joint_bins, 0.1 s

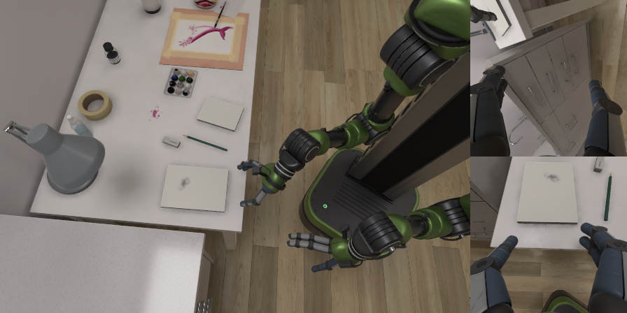R joints 26 -14 137 17 -71 102, 452 -426 66, 38 -60 -71, -81 -59 7, 99, tips 0 -59 145, 12 57 147, -12 57 147. L joints -41 16 109 -14 -105 -39, 524 -163 78, 46 -64 -61, 6 71 -70, 126, tips 0 75 145, 12 -74 147, -12 -74 147. Torso joints 457. Camera 708 -269 982, -32 -24 -92, -59 81 -1

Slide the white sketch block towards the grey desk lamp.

129 130 122 128 131 127 201 128 128 128 128 128 128 128 128 128 128 128 128 128 128 128 255 128 128 128 128 128 128 128 128 128 128
